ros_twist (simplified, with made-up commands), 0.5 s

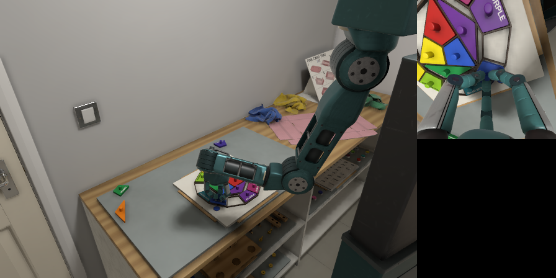R 370 212 60, 9 -9 -99, -70 70 -13, 7, tips 0 -12 152, 11 6 152, -9 5 152. Base. Camera -357 595 785, 78 -37 -51, -45 -89 -4

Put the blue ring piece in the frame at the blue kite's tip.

twist: {linear: {x: 0.000, y: -0.001, z: -0.015}, angular: {x: 0.00, y: 0.00, z: 0.00}}
gripper: {position: 0.013}
thumb: {thumb_x: 0.000, thumb_y: -0.029, thumb_z: 0.013}
index: {index_x: 0.034, index_y: 0.020, index_z: 0.019}
middle: {middle_x: -0.036, middle_y: 0.020, middle_z: 0.021}
cmd_vel: {linear: {x: 0.000, y: 0.000}, angular: {z: 0.000}}
